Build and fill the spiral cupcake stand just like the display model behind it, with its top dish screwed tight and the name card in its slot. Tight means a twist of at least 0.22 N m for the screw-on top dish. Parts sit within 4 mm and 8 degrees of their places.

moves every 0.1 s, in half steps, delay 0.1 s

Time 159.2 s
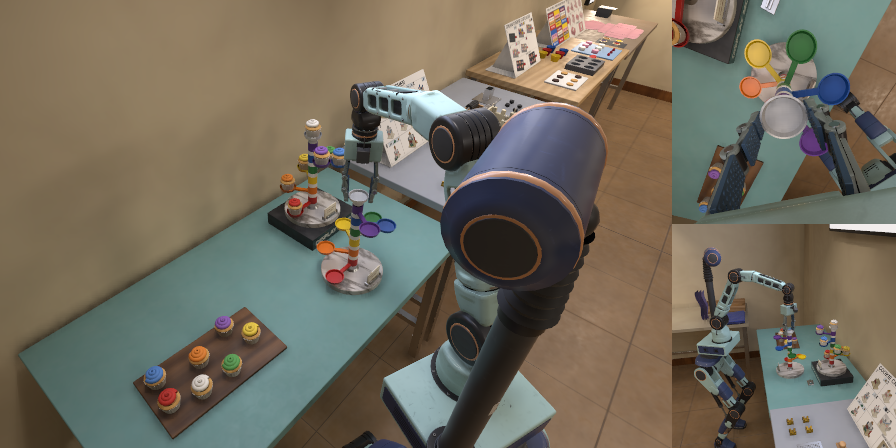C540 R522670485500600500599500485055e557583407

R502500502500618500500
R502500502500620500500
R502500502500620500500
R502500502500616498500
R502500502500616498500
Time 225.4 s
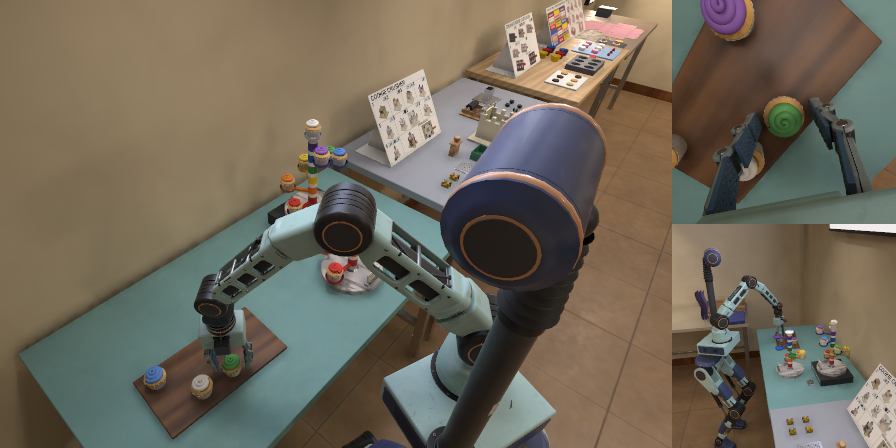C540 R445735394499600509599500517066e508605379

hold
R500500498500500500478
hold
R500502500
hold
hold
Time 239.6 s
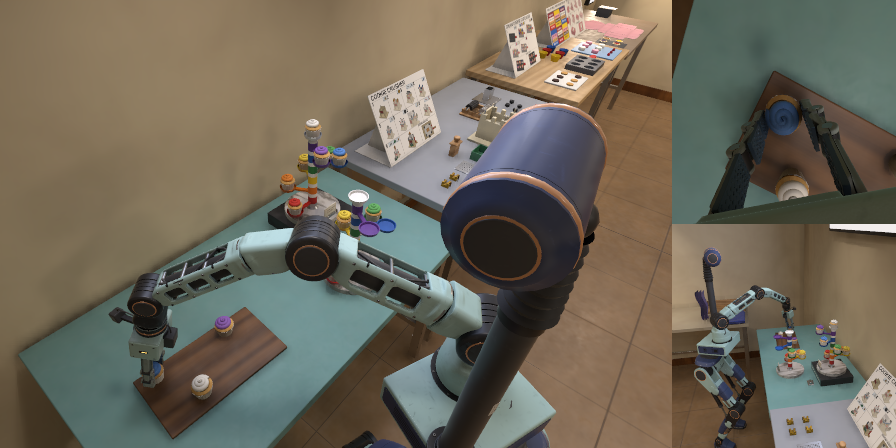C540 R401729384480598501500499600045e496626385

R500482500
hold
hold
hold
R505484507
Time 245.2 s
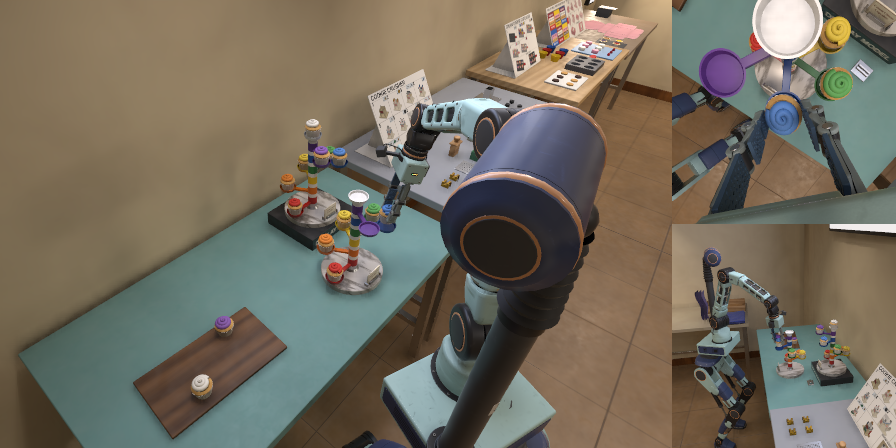C540 R544681482479598497483500598045e574580405

R500516500
R500512500
R500510500500500500521
R500506500
hold
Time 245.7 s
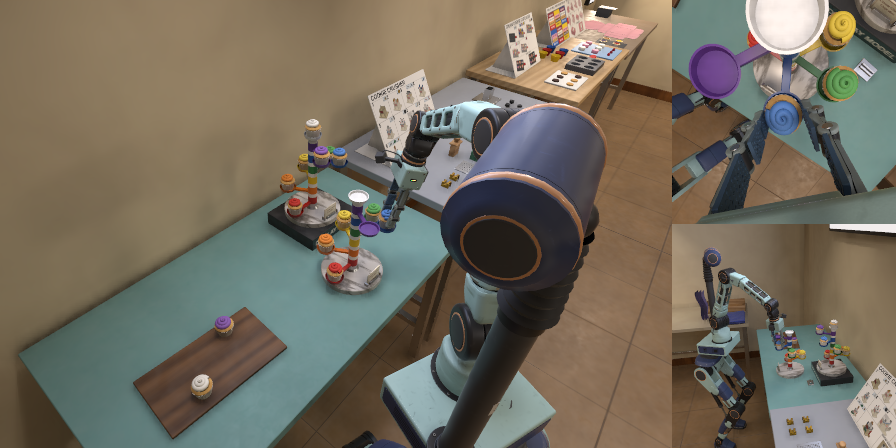C540 R544685482479598497483500598046e574581407

R500502500
hold
hold
hold
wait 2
R502482502
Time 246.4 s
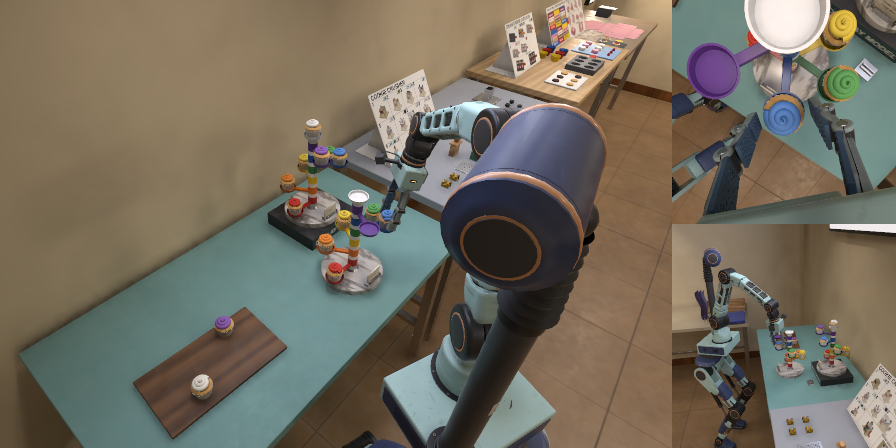C540 R544686482479598497483500598066e574581407

R502462500
R497440496500502498500
R487428494499502496500
R464418485
R436418475501502496500
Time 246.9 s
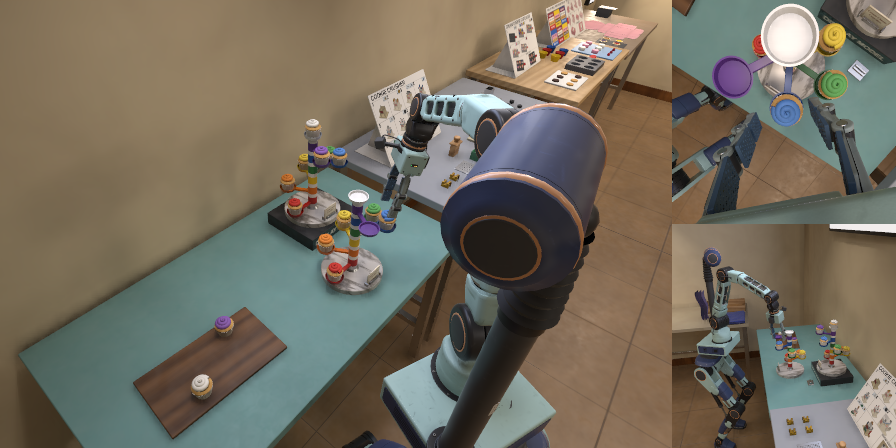C540 R543671481481598497484500599066e573579402

R411436468501502494500
R394460462499502492500
R386490462499502492500
R383512460501502494500
R385530458501504494500
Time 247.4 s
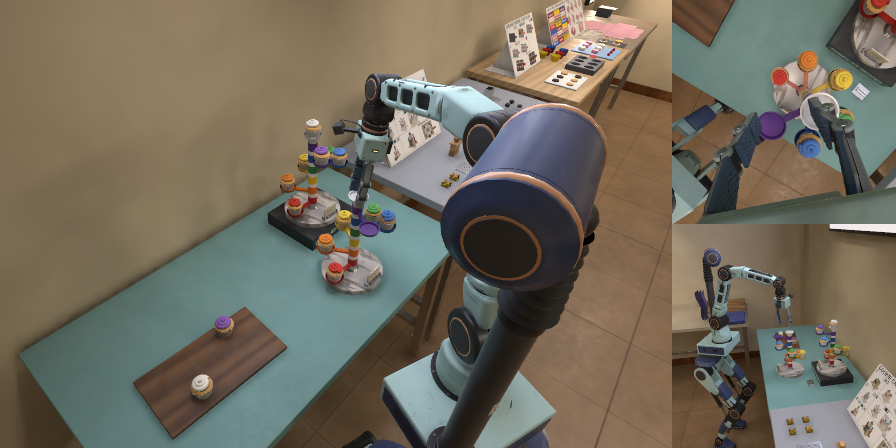C540 R516660471488599498486500599066e568577397

R391540459501504494500
R391548459501502492500
R393554458501504492500
R397556454501504494500
R400556451501504494500
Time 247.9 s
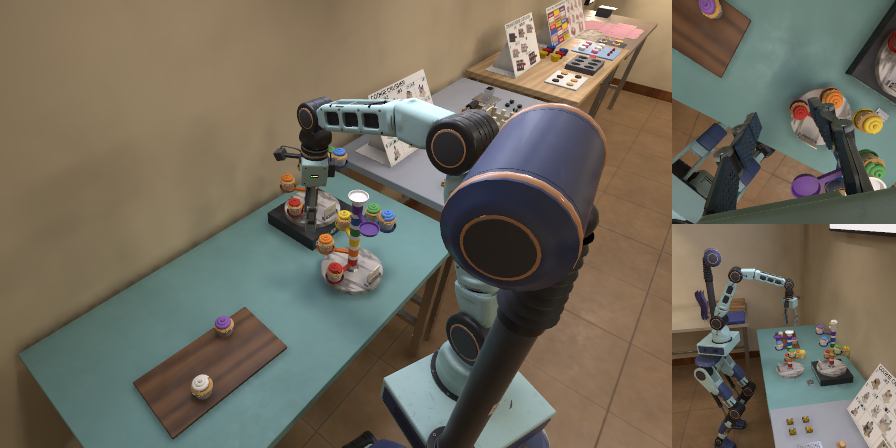C540 R487672460496600500490500599066e555582403

R402556449501504492500
R404560449501504492500
R405560445501504492500
R405562443501504490500
R409564440501504490500
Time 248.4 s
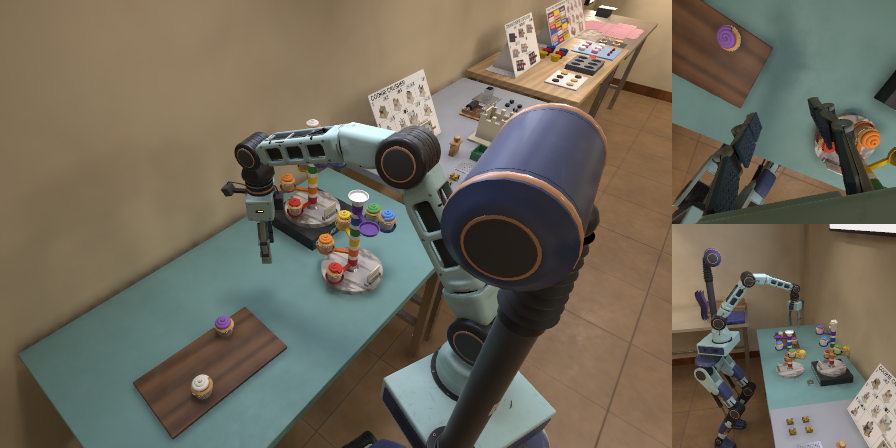C540 R461688446505600501493500600066e535593407

R413564442501504492500
R415568439501504492500
R417572441501504490500
R428576447501504490500
R446572459501504492500
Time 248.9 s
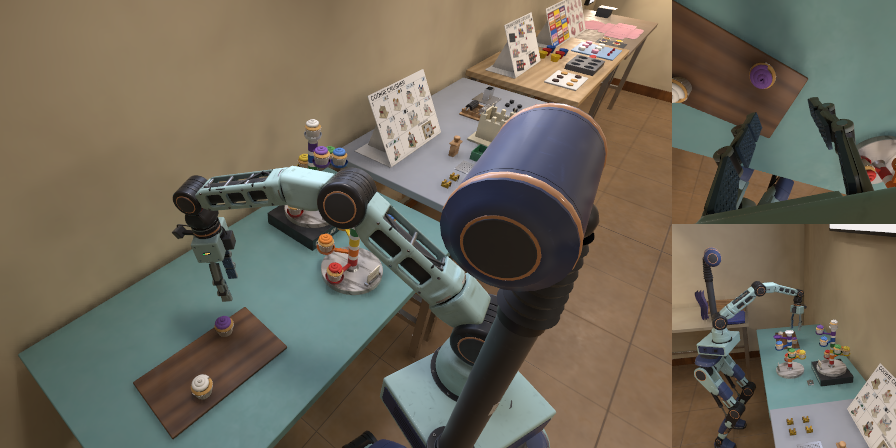C540 R437707429516599501497500600066e510614405

R464564471501504494500
R477556481501502494500
R490546489
R497534494
R500516500
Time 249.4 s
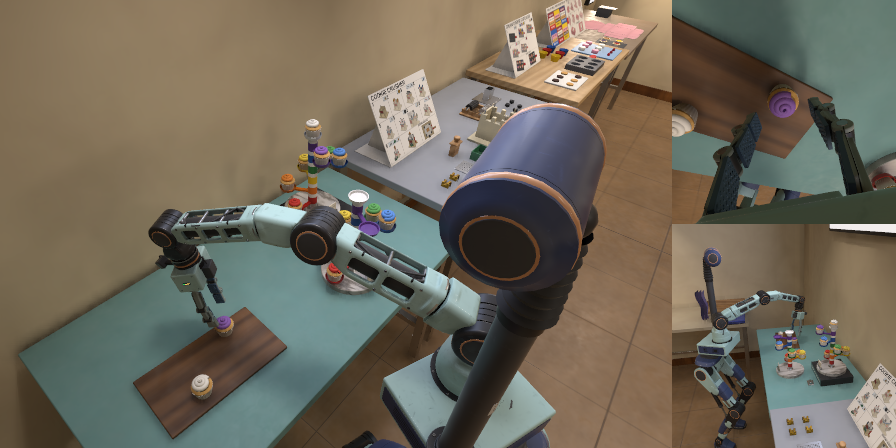C540 R430722423522598501499499600066e497634401

R500504500
hold
hold
R502516500500502500500
R506534499
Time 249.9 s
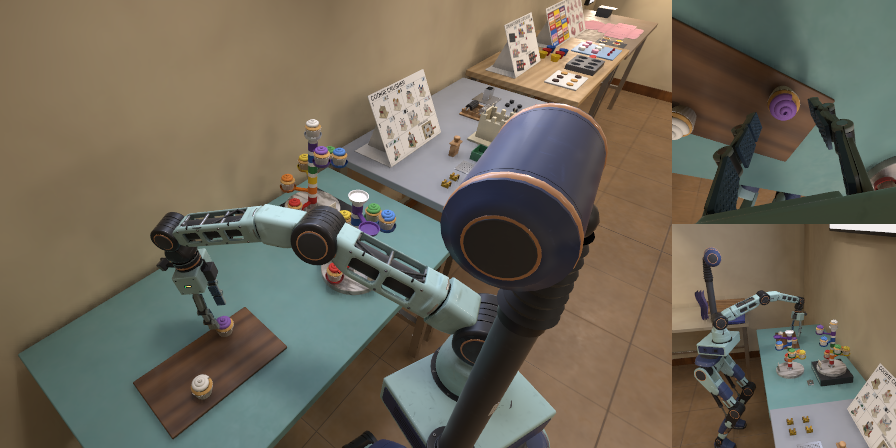C540 R430723423521598501499499600066e497634401

R510544501
R510540501
R508536501
R504528501
R504516499
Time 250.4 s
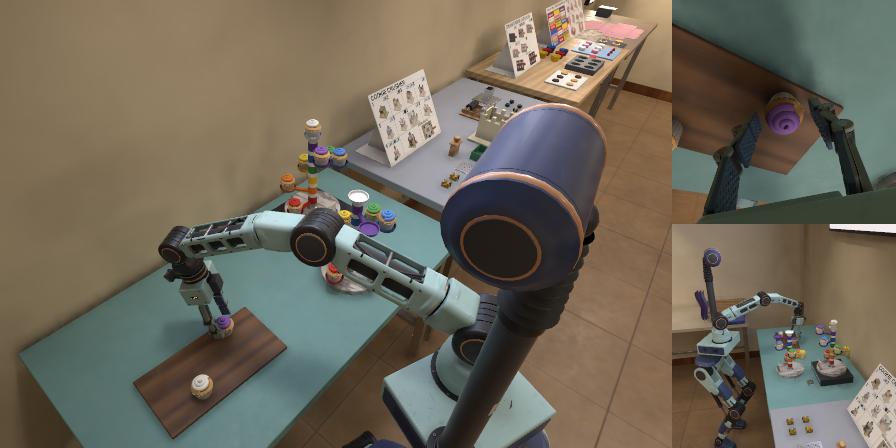C540 R432734423522598501500499600066e497636402

hold
R500500500
R500500500500500500478
hold
R500502500
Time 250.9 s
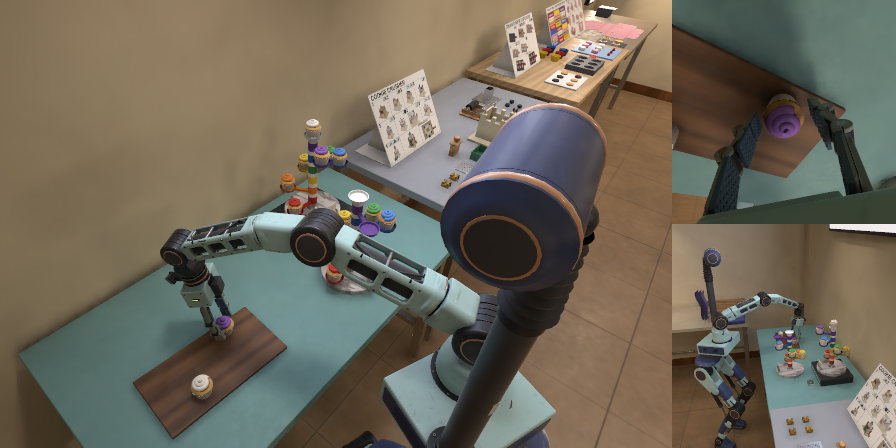C540 R432735423521598501500499600061e497636402

hold
hold
hold
hold
hold
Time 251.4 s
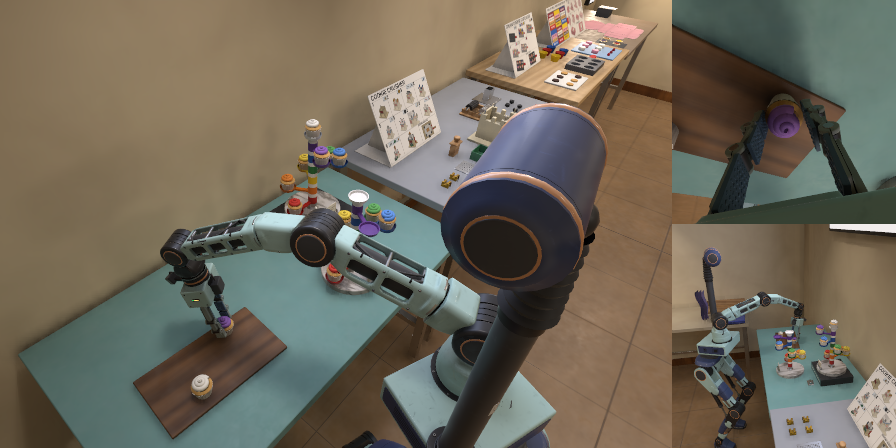C540 R432735423521598501500499600046e497637402

hold
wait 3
R500490500
R500476500
R500462500
R500458500
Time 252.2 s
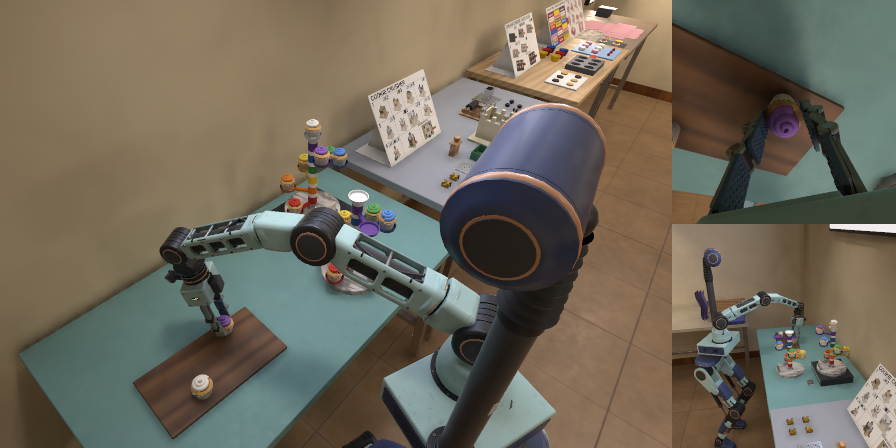C540 R432733423522598501500499600045e497635402

R500462500
R500468500
R498480500
R500494500
hold
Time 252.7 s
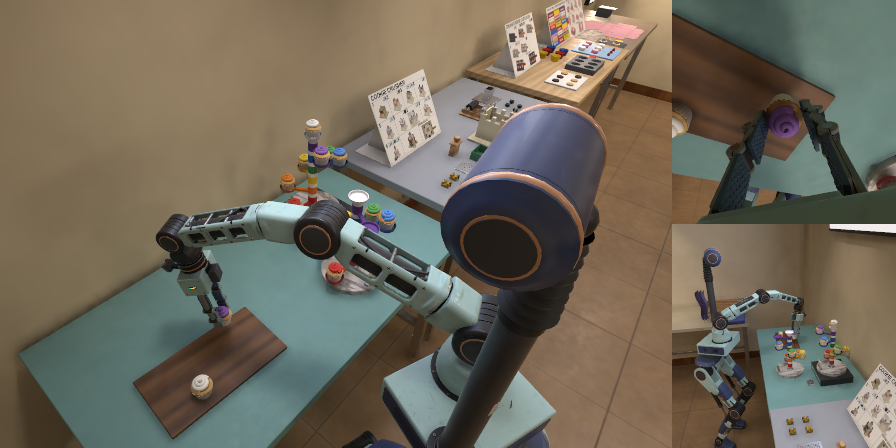C540 R432724423521598501500499600045e499631402

hold
R509484505
R519468509
R535452517500502500500
R548444524498506500500
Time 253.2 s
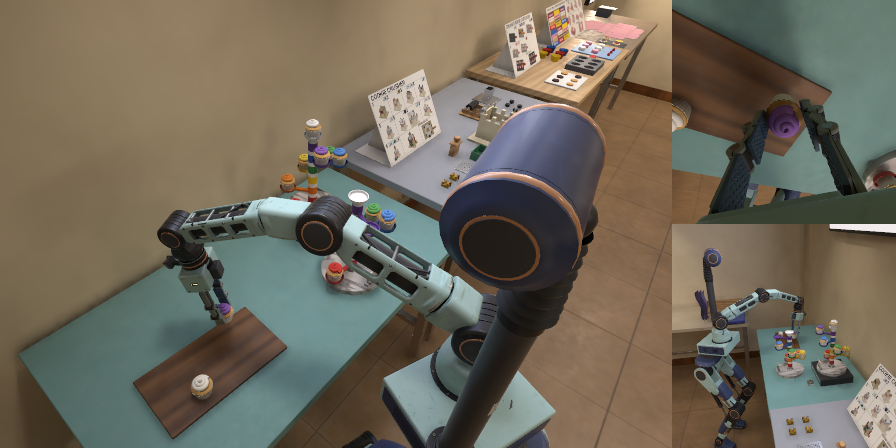C540 R434721424521598501500499600045e501627402

R561432532498512500500
R569426533500514500500
R571424534500516498500
R576424538500516498500
R576428538500518498500
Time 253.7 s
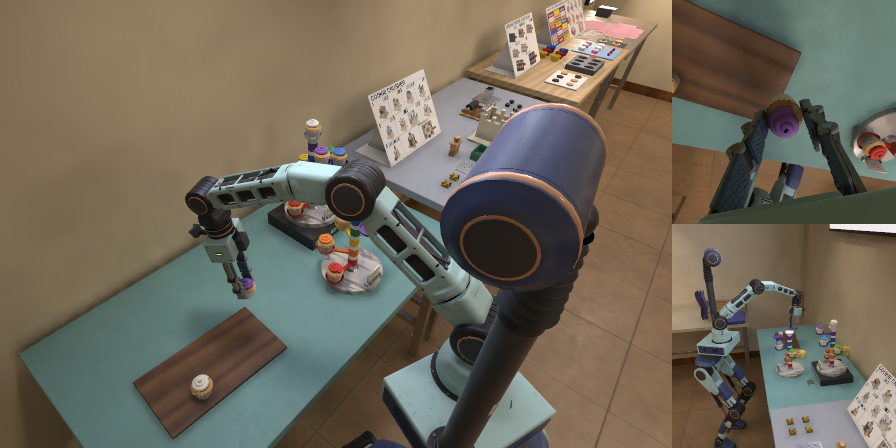C540 R451703432520598499511499599045e515608405

R576428538500520498500
R578430538500520498500
R578432536500520498500
R580432537500522498500
R582436537500522498500
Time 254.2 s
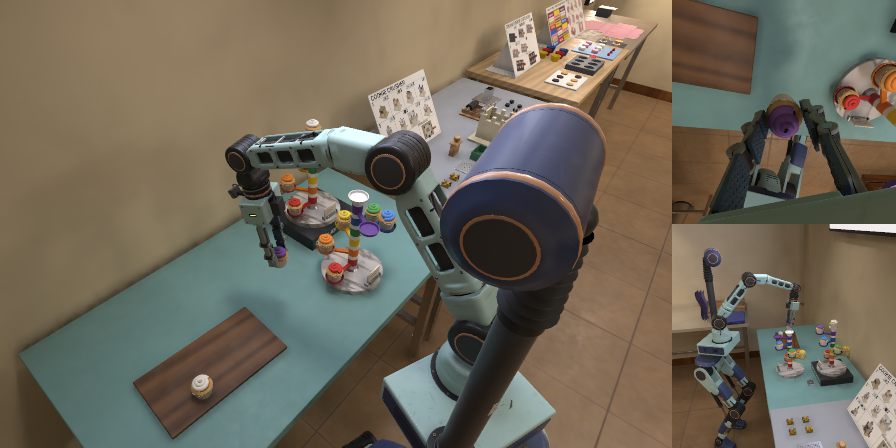C540 R472684442520598495529499596045e532593405

R586442536500522498500
R588444534500524498500
R590448536500526498500
R594454537498526498500
R596462539500528498500
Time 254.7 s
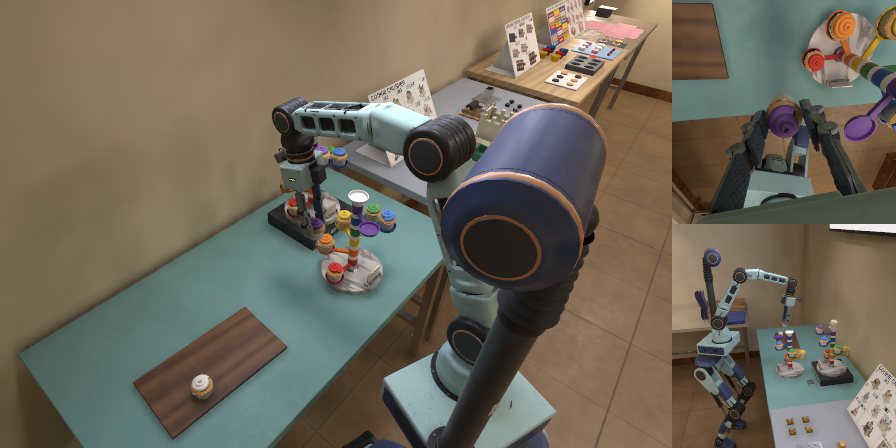C540 R496668452518598491549499587045e547584402

R598472539500528498500
R596486539500528498500
R592502538500528500500
R573520530500524500500
R551530521500518498500
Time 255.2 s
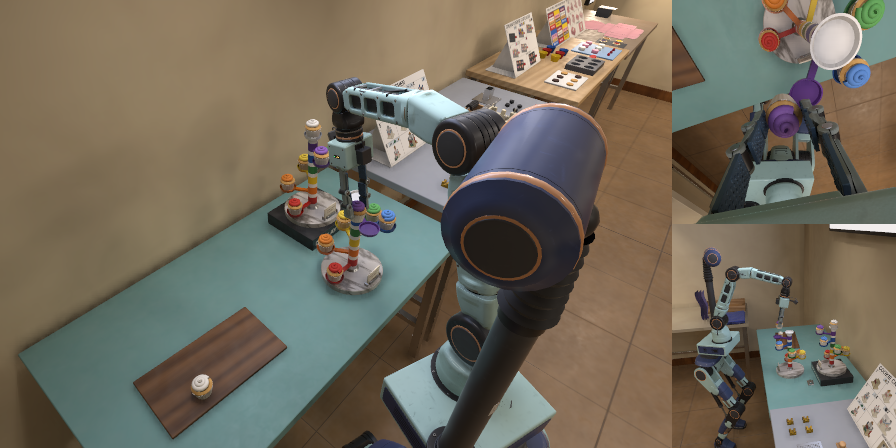C540 R521662463515598485571500571045e557580400

R528534510500510498500
R513530504
R504516501
hold
hold
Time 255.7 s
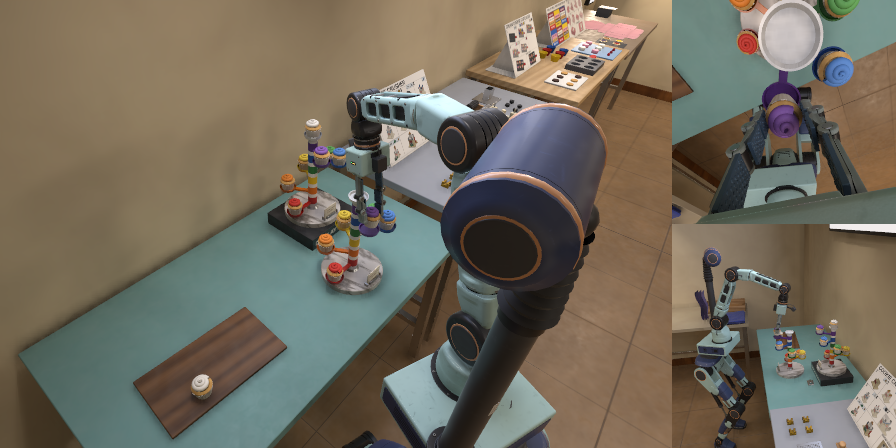C540 R529670466514598484577500564045e559581402

hold
R500508500500502500500
R500518500
R500520500
R500516498
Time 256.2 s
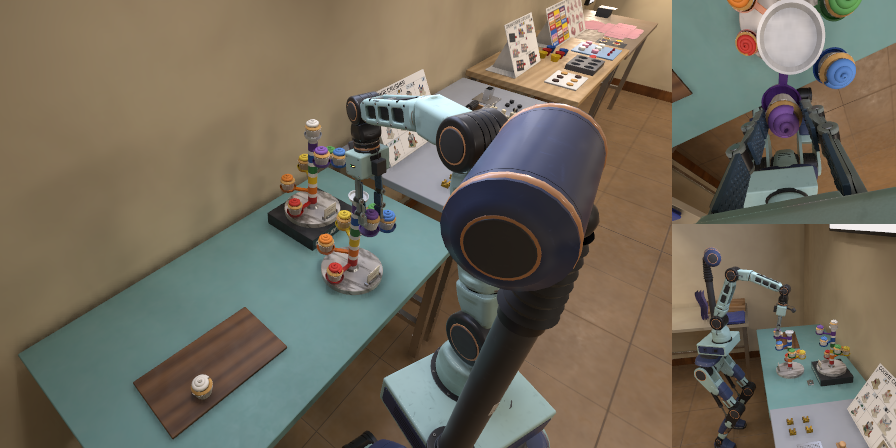C540 R529672466514598484577500564045e559581402

R500512498
R498510500500500500521
hold
R500502500
hold
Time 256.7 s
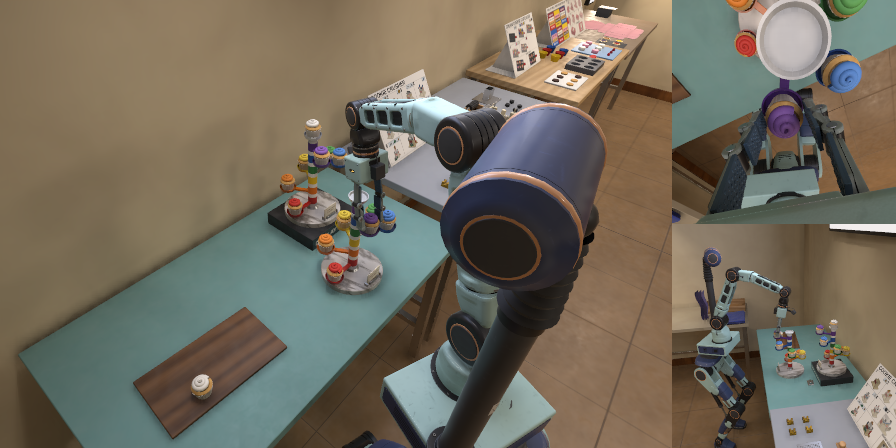C540 R529675466514598484577500564058e558581403

hold
hold
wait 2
R498488502
R494476503
R488464502500498500500
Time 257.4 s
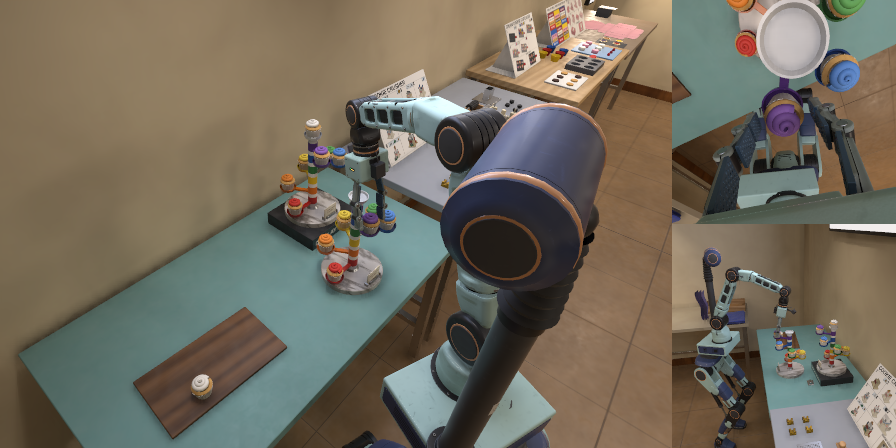C540 R529673466514598484577500564066e558581403

R481460497
R468456488500496498500
R454458476500494498500
R438474458498492498500
R423492444498490498500
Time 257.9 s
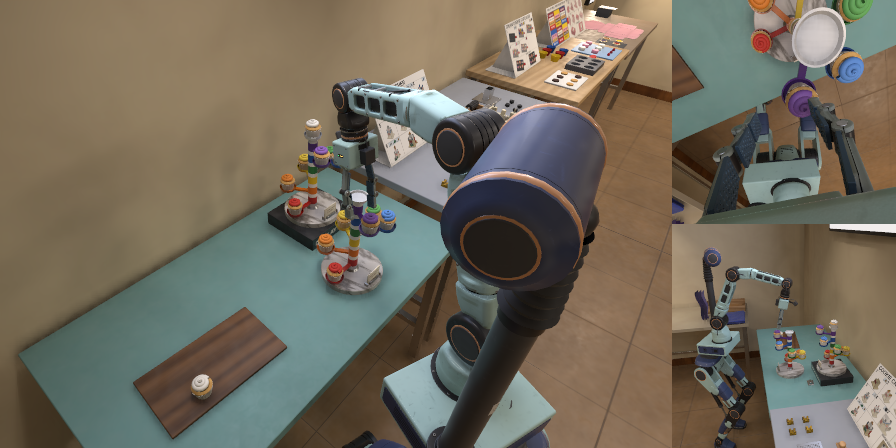C540 R520662462515598484575499567066e557581401

R414512433498490498500
R407526424498490498500
R408538422498488500500
R415546423500488502500
R416552423500490502500
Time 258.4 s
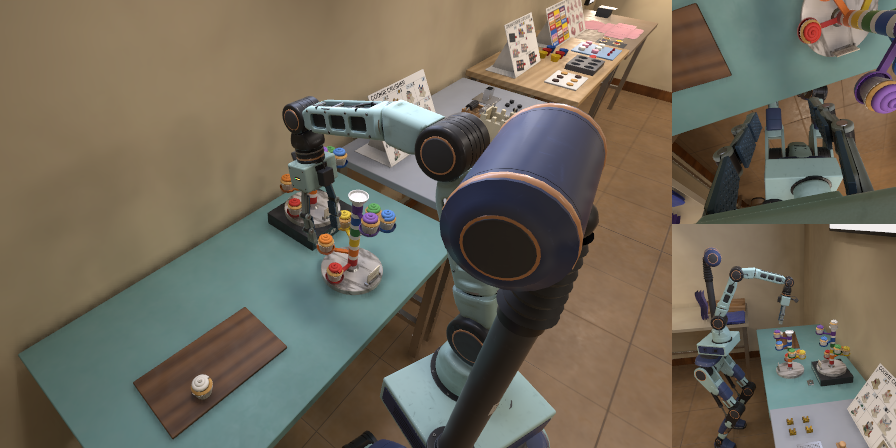C540 R497668443518597485567499574066e550582398

R417556425501492504500
R419558425503492506500
R420558422503492506500
R418556419503492508500
R418556421505492509500
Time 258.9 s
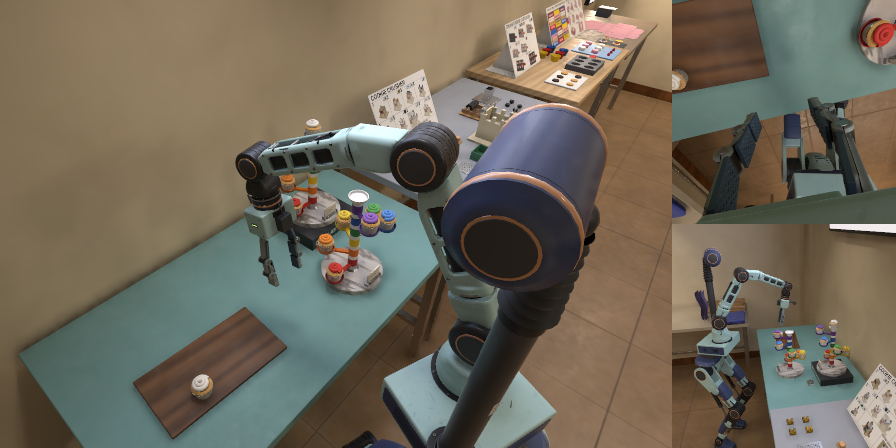C540 R474684422517598489561499579066e539586396

R422552420506492511500
R422550418506492511500
R418552417508494513500
R418552419508494513500
R422554422508494515500
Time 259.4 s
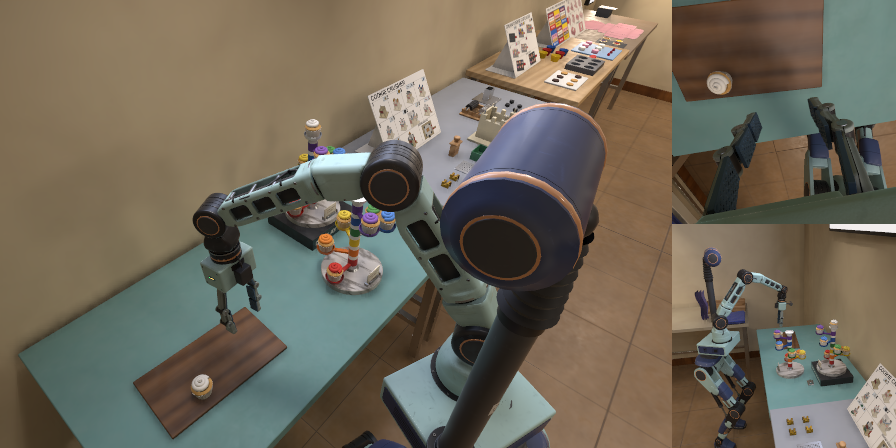C540 R452698399509600496555499583066e526591391

R425560424508494517500
R432564431508494515500
R444564445508496513500
R456558462506498513500
R470552476506498511500
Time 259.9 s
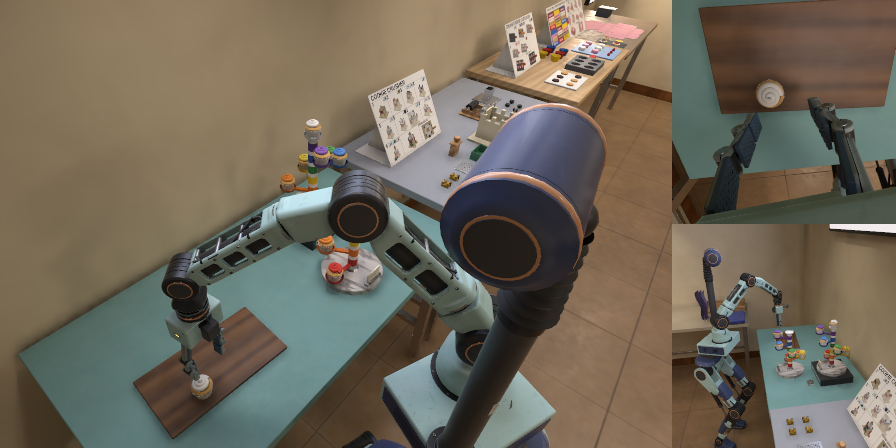C540 R435715380497600504551498586066e513601382

R484542490
R492532497
R496516501
hold
hold
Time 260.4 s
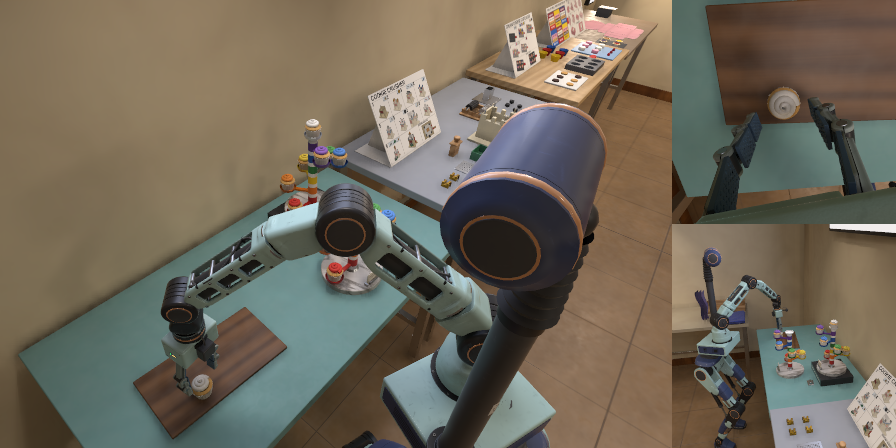C540 R431724378493600505550499586066e508605379

hold
R500516502
R498534502
R496544503
R496542503
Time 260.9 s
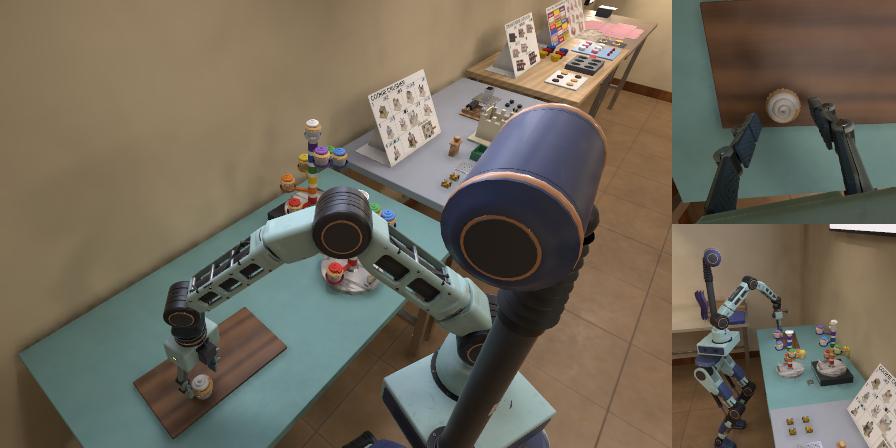C540 R431728378493600505550499586066e507607379

R498536502
R498530502
R498516500
hold
R500500500
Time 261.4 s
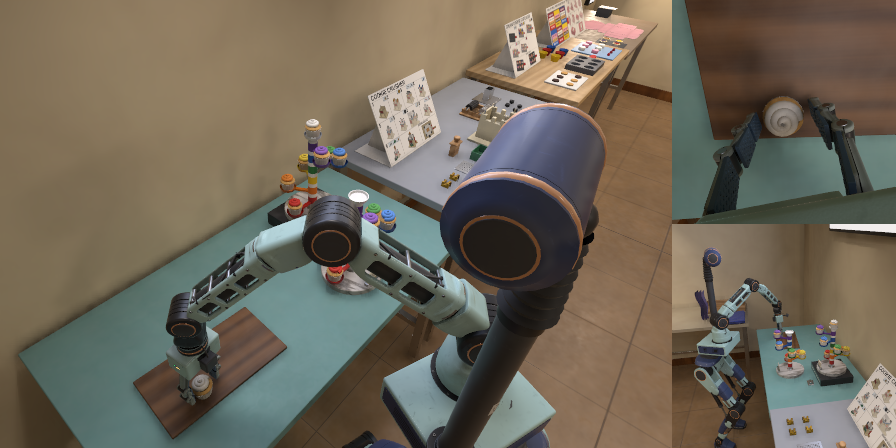C540 R430736379493600505550499586066e503612379

R500500500500500502478
hold
R500502500
hold
hold
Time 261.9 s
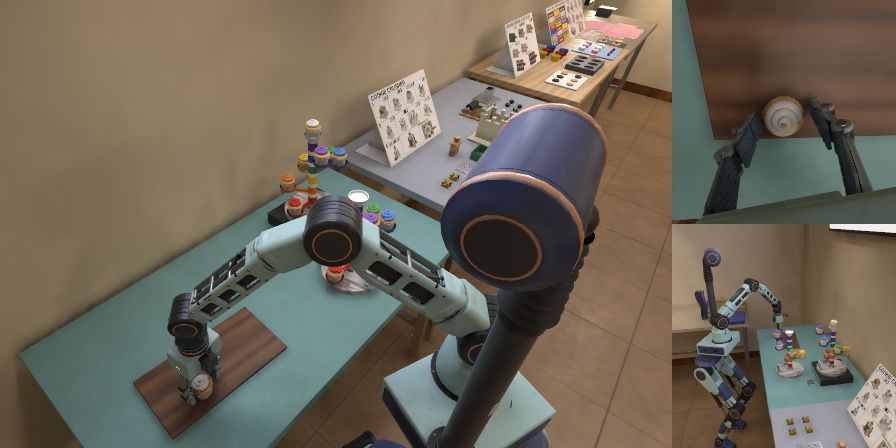C540 R430736379492600505550499586061e504612379

hold
hold
hold
hold
hold
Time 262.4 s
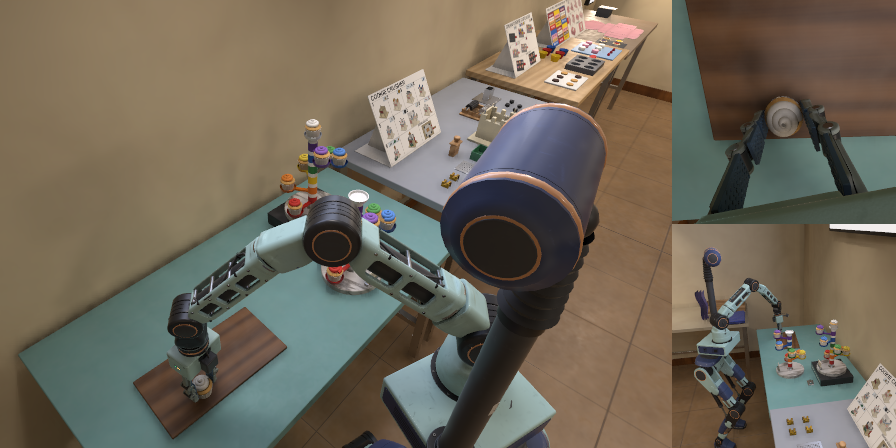C540 R430736379492600505550499586046e503612379

hold
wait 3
R500488500
R500474500
R500462500
R500460500
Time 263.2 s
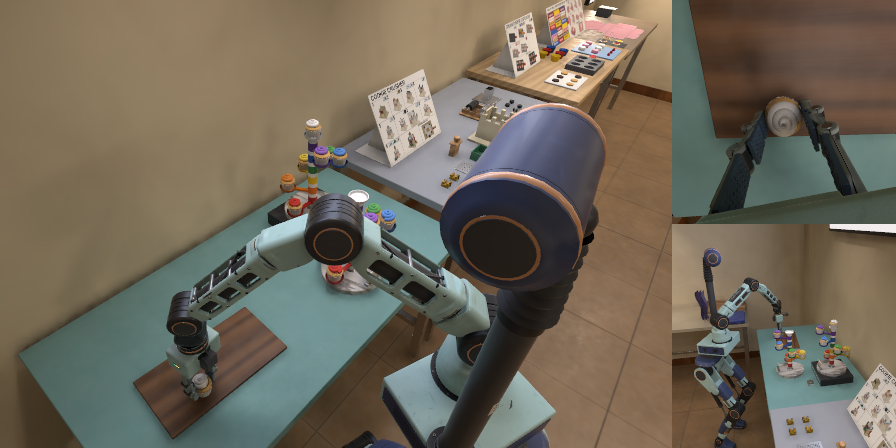C540 R430733379492600505550499586045e505610379

R500462500
R500468500
R500482500
hold
hold
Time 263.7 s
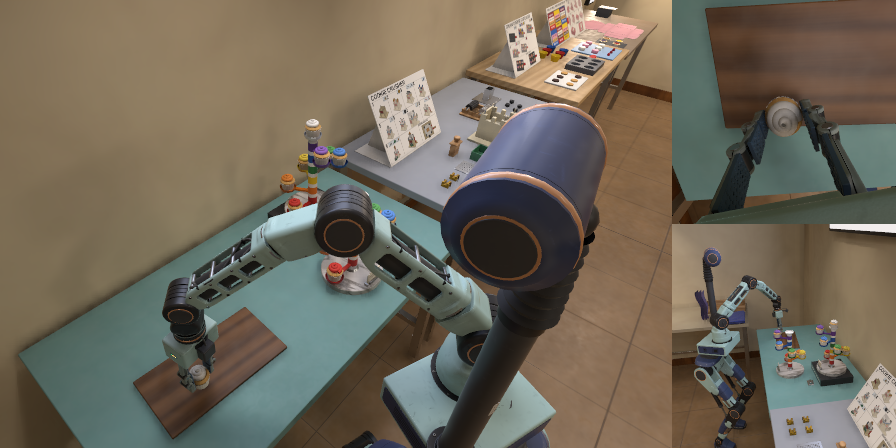C540 R430725379492600505550499586045e508606379

R500500500
R502498502
R508486511
R515472522
R527460535
R541454547
